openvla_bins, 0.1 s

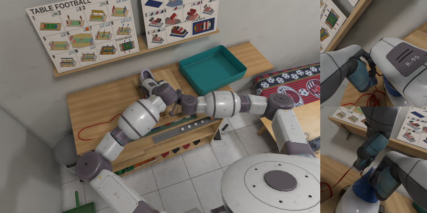R -32 -91 1201, -53 4 84, -41 -89 -21, 0, tips 30 55 100, 26 59 153, 9 55 93. L -78 -69 1155, -29 41 86, 50 84 -23, 0, tips 25 -50 133, 32 -64 135, 9 -55 79. Base. Camera 1826, 0 -54 -84

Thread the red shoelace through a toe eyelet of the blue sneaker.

128 128 128 128 128 128 0 128 128 128 128 128 129 128 128 128 131 128 128 128 128 128 0 128 128 128 128 128 128 128 128 128 128 128 128
